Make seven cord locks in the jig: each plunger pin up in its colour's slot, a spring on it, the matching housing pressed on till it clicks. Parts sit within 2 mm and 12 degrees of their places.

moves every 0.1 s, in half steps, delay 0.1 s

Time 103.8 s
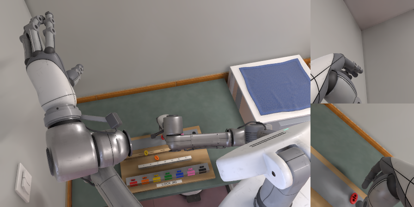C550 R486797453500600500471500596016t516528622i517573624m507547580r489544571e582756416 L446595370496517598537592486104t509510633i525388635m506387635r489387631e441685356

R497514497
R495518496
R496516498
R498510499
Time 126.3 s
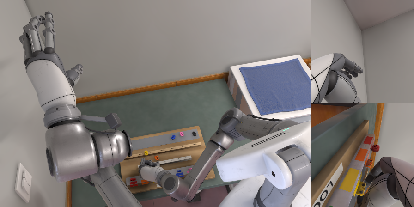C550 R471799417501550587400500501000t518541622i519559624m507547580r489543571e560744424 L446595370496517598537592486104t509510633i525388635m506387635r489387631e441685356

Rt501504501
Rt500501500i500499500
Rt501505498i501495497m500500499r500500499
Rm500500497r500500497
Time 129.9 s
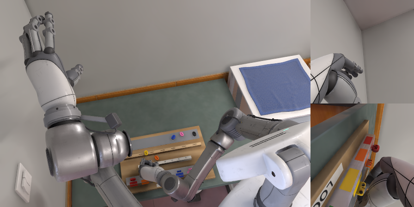C550 R471799417501550587400500501000t519545622i520556623m507547579r489544570e560744424 L446595370496517598537592486104t509510633i525388635m506387635r489387631e441685356

Rt501506498
Rm500500497r500500497
Rt501507497i501495498m500500497r500500497
Rt501508497m500500497r500500497
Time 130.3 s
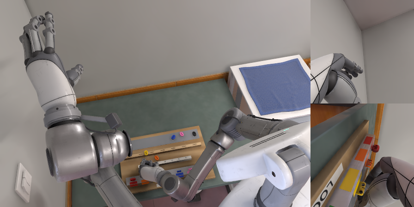C550 R471799417501550587400500501000t519545623i520556623m507547576r489544567e560744424 L446595370496517598537592486104t509510633i525388635m506387635r489387631e441685356

Rt501509496i501494497m500500497r500500497
Rt501509496i501493497m500500497r500501497
Rt501510495i501492496m500500497
Rt501511495m500501498
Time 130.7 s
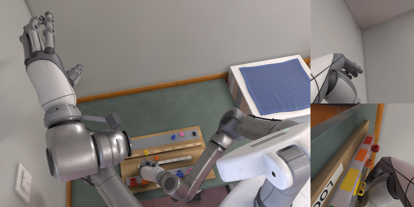C550 R471799417501550587400500501000t519545623i520556624m507547572r489544563e560744424 L446595370496517598537592486104t509510633i525388635m506387635r489387631e441685356

R502496501t501512494i502491495r500501499
Rt501513494
R500494500t501513494i502490494
R501492498t501510495i501493496r500500501
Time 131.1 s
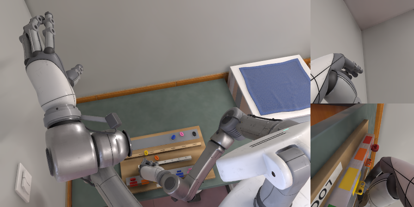C550 R471799417501550587400500501000t519545623i520556624m507548571r489545562e560743424 L446595370496517598537592486104t509510633i525388635m506387635r489387631e441685356

R502490501t501507497i501496498m500500501
R502490501t501506497i501497498m500500502r500499503
R501490498t501506497m500499503r500499503
R501486498t501507497i500496498
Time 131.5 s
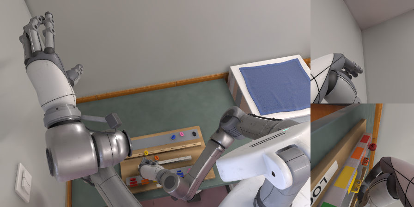C550 R471797417501550587400500501000t519545623i520556623m507548573r489545565e561743424 L446595370496517598537592486104t509510633i525388635m506387635r489387631e441685356

R501478498i500495498e495486511
R500474494502498501500t501508496i501494497
R496476483503494499500t501509496i501493497r500500499
R491484464506490500500t501510495i501492496m500501500
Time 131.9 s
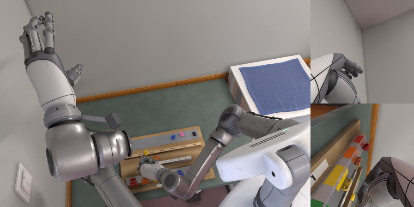C550 R471793416499549587400500499000t519546623i520556624m507547574r489544566e560741426 L446595370496517598537592486104t509510633i525388635m506387635r489387631e441685356

R484492444508486501500
R482498434511482500500t502511494i502491495m500501499
R482498434511482500500t502512494m500500499r500501499e468506478
R487498447508486501500t502513494i502490495e473504482
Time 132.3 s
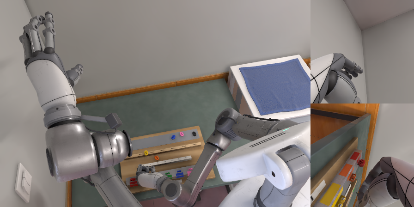C550 R466792404489543590401500488000t519545623i520556623m507548573r489545565e554743422 L446595370496517598537592486104t509510633i525388635m506387635r489387631e441685356

R491498468506492500500t502514493i502489494m500500499r500501499e482502491
R497500486
R500500496500498500500t502515492i502487493m500500498r500500499
Rt502513493i499490494
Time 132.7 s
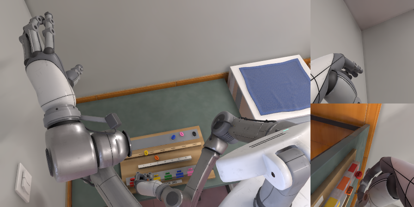C550 R465792399485541590401500484000t519546623i522556624m507548572r489545564e552743420 L446595370496517598537592486104t509510633i525388635m506387635r489387631e441685356

Rt502509496i499494497m500500499
Rt501505497i501496498m500500501r500500501
R503498499502500501500t501505498m500500502
R503498499504500500500m500500502r500499502
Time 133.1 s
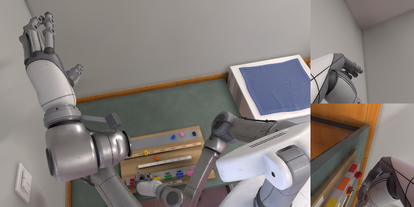C550 R465792400485540590401500483000t519545622i520556624m507547572r489545564e552743420 L446595370496517598537592486104t509510633i525388635m506387635r489387631e441685356

R502502496511500500500t501507498i501493497r500499501
R500504496514500502500t501508497i501492496
R502504494516500502500t501509496r500500499
R503502497513500501500t501508496
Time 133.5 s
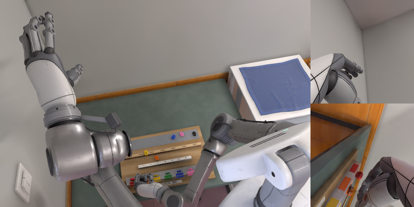C550 R465792399485532593401501484000t519545623i520556624m507547573r489544565e550745418 L446595370496517598537592486104t509510633i525388635m506387635r489387631e441685356

R501502498t501510496i502491495
R501502498503500499500t501505498i501495498m500500497r500501497
R503504499t501503499i501498499m500501498r500501499
R503504499m500500499
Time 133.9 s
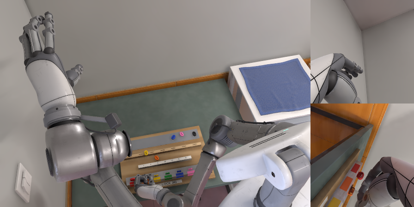C550 R465793399485529594401502483000t519545623i520557624m507548571r489545562e550745417 L446595370496517598537592486104t509510633i525388635m506387635r489387631e441685356

R501504498t500503498m500500502r500500502
Rr500499502
R503502499m500500502
R503502499t500502499i500498498
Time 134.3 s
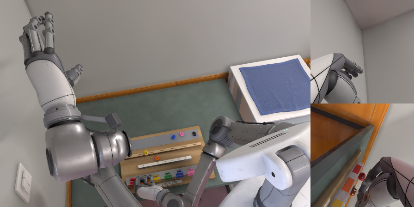C550 R465794399485529594401502483000t519545622i520557624m507548573r489545565e550746417 L446595370496517598537592486104t509510633i525388635m506387635r489387631e441685356

hold
hold
hold
R503494499
R502490496i500498499r500500501
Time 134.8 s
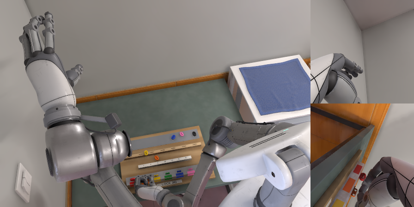C550 R465794399485529594401502483000t519544622i520557623m507548573r489544565e550746417 L446595370496517598537592486104t509510633i525388635m506387635r489387631e441685356

R502484494496502500500t500498500i500503500m500500502r500500502
R502482494489506500500t499490500i499511501m500499504r500499504
R503484499471514497500t497484500i498515500m499500506r500499506e504496506
R500486504453524494500m499500505e510498506
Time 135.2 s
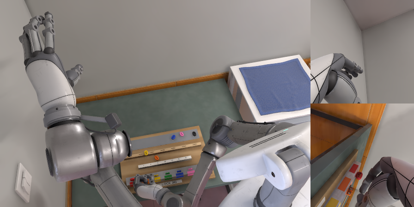C550 R466791398490539592401502488005t517536622i519566624m507547577r489544569e550745417 L446595370496517598537592486104t509510633i525388635m506387635r489387631e441685356

R498486510435532495500t499492500e523504507
R501488513425536499500t500498500e534510507
R504488517419538508500e544514509
R503490519419540514500t500501500e553518507
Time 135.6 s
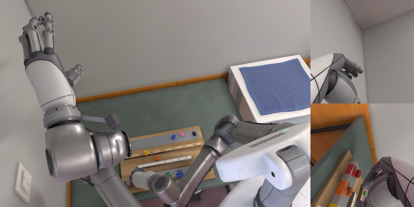C550 R466791400509580560401502512015t516529622i518573623m506547580r489543571e557747419 L446595370496517598537592486104t509510633i525388635m506387635r489387631e441685356

R507492520421540519500e564522502
R510494519425540525500e572528497
R510496517430538530500e578532489
R510498517440534531500e575532481
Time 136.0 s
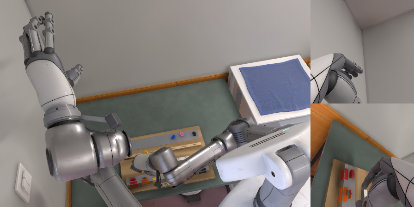C550 R467791402503600505408501540015t516529622i518573623m506547580r489543571e572753418 L446595370496517598537592486104t509510633i525388635m506387635r489387631e441685356

R508500512460524523500e554524483
R505500504479514513500e529514488
R500498500493506506500
hold
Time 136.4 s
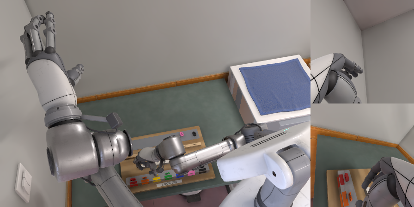C550 R468791403491599485414500551015t516529622i518573623m506547580r489543571e580756415 L446595370496517598537592486104t509510633i525388635m506387635r489387631e441685356

R501500498500500500500
hold
hold
R500498496503494499500t500502500
R499500491507484499500
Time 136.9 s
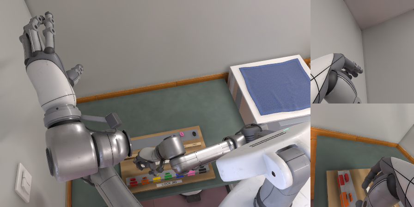C550 R468791402491599485414500550015t516529622i518573623m506547580r489543571e580756416 L446595370496517598537592486104t509510633i525388635m506387635r489387631e441685356

R498504484516462493500t501507498i500495498m500500498r500500498
R496506477523442492500t500501500i500499500m500500501r499500500
R494506474526432494500t501504499i501497499m501500500r500500499
R495506474528434496500t501508498i501493498m500500498r500501497
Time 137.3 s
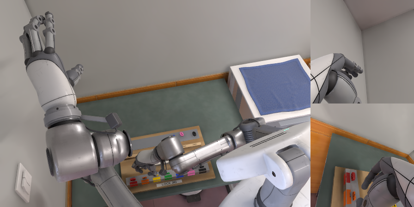C550 R467792399499600496402499522009t517534621i518571623m506547579r489543571e576749423 L446595370496517598537592486104t509510633i525388635m506387635r489387631e441685356

R499504482520450498500t500499501i500502501m500500501r500500501
R500502489511472500500t499496501i499502502
R502500496504488502500m500500502
hold
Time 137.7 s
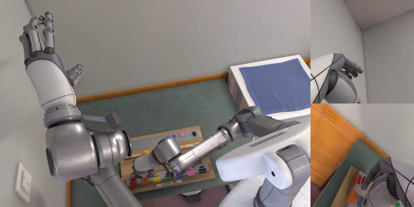C550 R466793397499600509400500491010t517534622i518571624m507547580r489543571e574744427 L446595370496517598537592486104t509510633i525388635m506387635r489387631e441685356

R501498498
hold
hold
hold
R501502498
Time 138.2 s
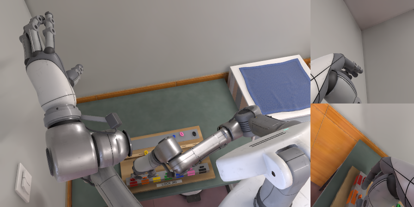C550 R466793397499600509400499490011t517532622i518571624m507547580r489543572e574744427 L446595370496517598537592486104t509510633i525388635m506387635r489387631e441685356

R501506498
R501508498
R501508498
R501508498
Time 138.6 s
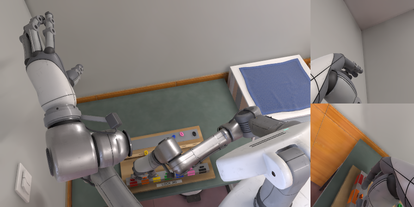C550 R466795397499600509400500490011t517532622i518571624m507547580r489543572e574745426 L446595370496517598537592486104t509510633i525388635m506387635r489387631e441685356

R501510498
R501510498
R503508499
R503506499
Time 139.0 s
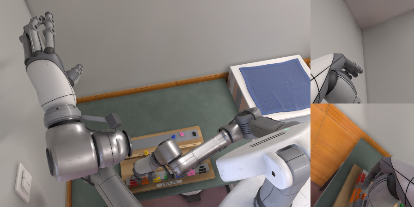C550 R466797397499600509400499490011t517532622i518571624m507547580r489543572e575746425 L446595370496517598537592486104t509510633i525388635m506387635r489387631e441685356

Re494494504
R501502498
hold
hold
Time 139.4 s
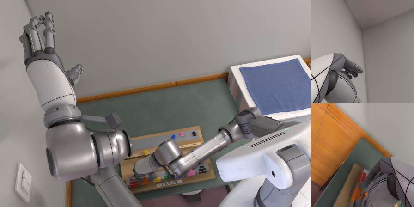C550 R466798397499600509400499490011t517532622i518571624m507547580r489543572e575745426 L446595370496517598537592486104t509510633i525388635m506387635r489387631e441685356

R503500499
R505500498
R509500499
R511500500
R513498501
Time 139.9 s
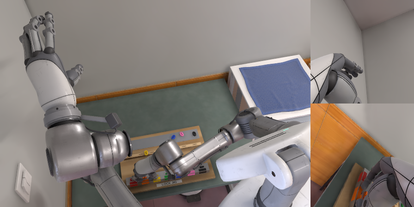C550 R467798397498600509400499490011t517532622i518571624m507547580r489543572e576746426 L446595370496517598537592486104t509510633i525388635m506387635r489387631e441685356

R511498500i500499499
R509500499
R507500499i500500499
Ri500501500
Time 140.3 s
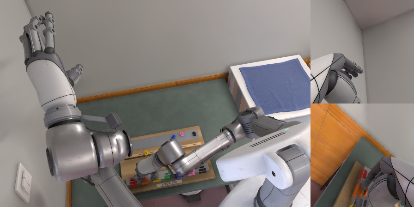C550 R469798397499600509400499490011t517532622i518570623m507547580r489543572e578746426 L446595370496517598537592486104t509510633i525388635m506387635r489387631e441685356

Ri500501501
hold
hold
hold
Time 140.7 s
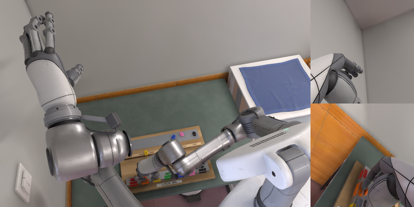C550 R470798397499600509400499490011t517532622i518571624m507547580r489543572e578746426 L446595370496517598537592486104t509510633i525388635m506387635r489387631e441685356

hold
R503498499i500499500
R504498500
R506498500
R509498499i500501500
R511498500
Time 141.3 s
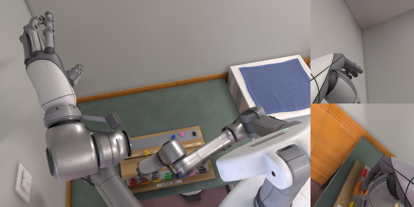C550 R471798398499600509400499490011t517532622i518571624m507547580r489543572e579745427 L446595370496517598537592486104t509510633i525388635m506387635r489387631e441685356

R513500501
R513498501
R513498499
R511498500i500499500
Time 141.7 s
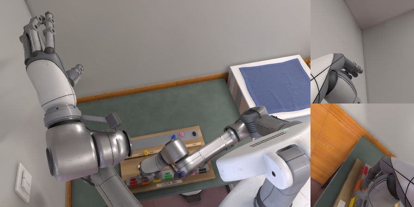C550 R473798398499600509400499490012t517532622i518572624m507547580r489543572e581745427 L446595370496517598537592486104t509510633i525388635m506387635r489387631e441685356

R509498499501500498500
R508498501
hold
hold
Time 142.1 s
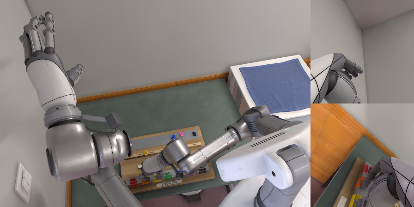C550 R475798398499600509400500490011t517532622i518571624m507547580r489543572e583745427 L446595370496517598537592486104t509510633i525388635m506387635r489387631e441685356

hold
hold
hold
hold
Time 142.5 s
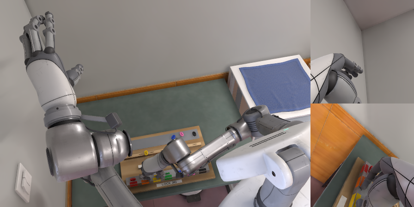C550 R475798398499600509400500490011t517532622i518571624m507547580r489543572e582745427 L446595370496517598537592486104t509510633i525388635m506387635r489387631e441685356

hold
R499498497
R497498497
R497496497
R499494497
R501490498
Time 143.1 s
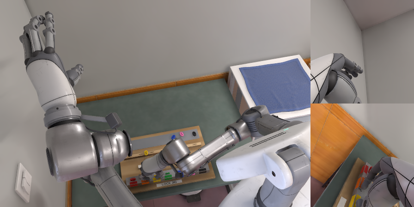C550 R474798398499600509400500490011t517532622i518571624m507547580r489543572e582745427 L446595370496517598537592486104t509510633i525388635m506387635r489387631e441685356

R501488498
R501486498
R501482498
R498478499497500501500
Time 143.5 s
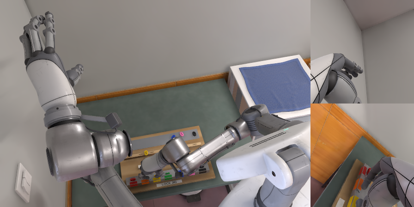C550 R474795398499600509400500490011t517532622i518571624m507547580r489543572e581744428 L446595370496517598537592486104t509510633i525388635m506387635r489387631e441685356

R496482500489502500500
R491492501479502498500
R489498500471504497500
R487498501468504498500
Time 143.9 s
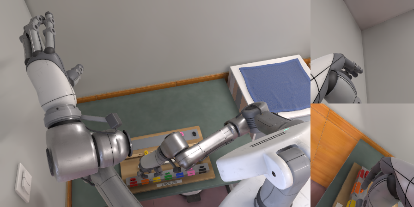C550 R472793398501600496400500492011t517532622i518571624m507547580r489543572e581741430 L446595370496517598537592486104t509510633i525388635m506387635r489387631e441685356

R489496500475504498500
R496498500485502500500
hold
hold
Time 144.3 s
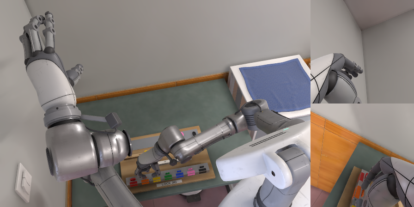C550 R471793398501599483400500494011t517532622i518571624m507547580r489543572e581740431 L446595370496517598537592486104t509510633i525388635m506387635r489387631e441685356

R501498498500500500500
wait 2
Rt500501500i500499500
Rt501505500i500496500
R502500496
Rt500501500i500500499
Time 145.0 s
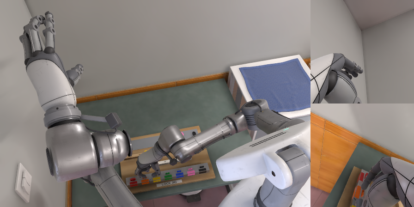C550 R471793398501599483400500494008t517534622i518569624m507547580r489543572e581740431 L446595370496517598537592486104t509510633i525388635m506387635r489387631e441685356

Rt501503499i501496498m500500499r500500499
Rt500501500i500499500m500500501
Rt500502500i500499500m500500501
Rt501506499i500496499m500500498r500500498
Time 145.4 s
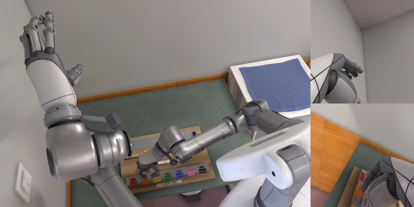C550 R471793397501599483400500494004t517537622i519567623m507547580r489543571e581740431 L446595370496517598537592486104t509510633i525388635m506387635r489387631e441685356

Rt502510497i502491496m500500496r500500497
R501502498r500500497
R502504496t499495501i499503502m500500502r500500502
R502506496m500500502
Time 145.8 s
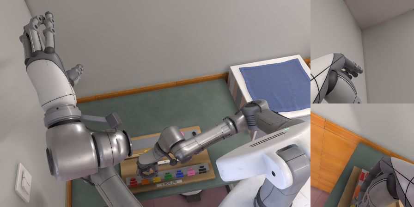C550 R471794397501598483400500494000t519544620i520560621m507547577r489543568e581740431 L446595370496517598537592486104t509510633i525388635m506387635r489387631e441685356

R502504496m500500502
R502504496m500500501
hold
R501506498
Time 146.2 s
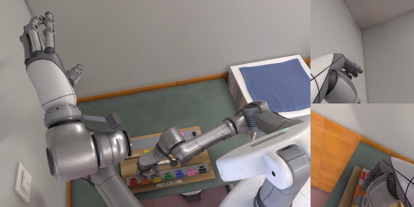C550 R471795397501599483400500494004t517537622i518566624m507547579r489543571e581741430 L446595370496517598537592486104t509510633i525388635m506387635r489387631e441685356

R501512498
R501514498
R501510498
R501506498
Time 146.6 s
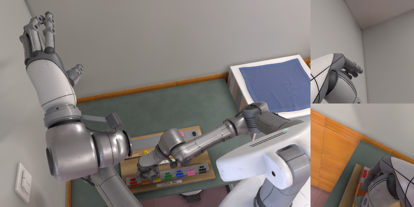C550 R471798397501599483400500494004t517537622i518566624m507547580r489544571e581742429 L446595370496517598537592486104t509510633i525388635m506387635r489387631e441685356

R501506498
hold
R501502498
R501502498
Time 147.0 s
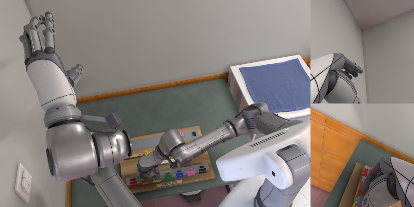C550 R471799397501599483400500494004t517537622i518566624m507547580r489544571e581743429 L446595370496517598537592486104t509510633i525388635m506387635r489387631e441685356

Rt500501500i500499500
Rt501504500i501497500
hold
Rt500504501i500497501
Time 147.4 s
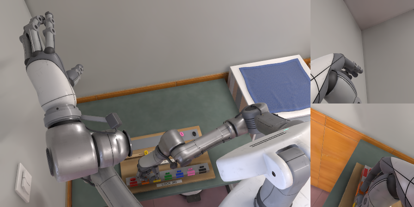C550 R471799397501599483400500494000t518539622i519564623m507547580r489544571e581743429 L446595370496517598537592486104t509510633i525388635m506387635r489387631e441685356

Rt501504501i500497501
Rt501504501i500497501
Rt501505500i500496500
Ri500496500
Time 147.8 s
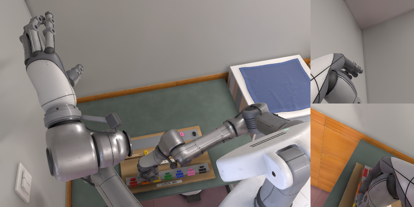C550 R471799397501599483400499494000t519544623i519561624m507547580r489544571e581743429 L446595370496517598537592486104t509510633i525388635m506387635r489387631e441685356

Ri500495500
Ri500499500
Rt501506498i501495498m500500499r500500499
Rt501511495i502491495m500500497r500500497
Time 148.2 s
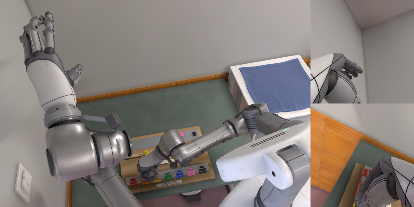C550 R471799397501599483400500494000t519545623i519559624m507547579r489544571e581743429 L446595370496517598537592486104t509510633i525388635m506387635r489387631e441685356

Rt501513494i502489494m500500496
Rt501512495r500500497
Rt501512495m500500497r500500497
Rt501512495m500500497r500500497
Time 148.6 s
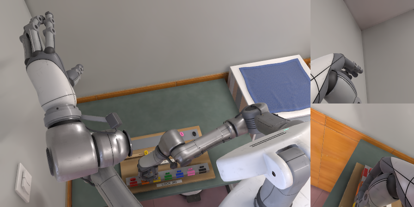C550 R471799397501599483400500494000t519547623i519558623m507547575r489544567e581743429 L446595370496517598537592486104t509510633i525388635m506387635r489387631e441685356

Rt501512494m500500497r500501497
Rt501512494m500500497r500501497
hold
Rt501512494m500500497r500501497
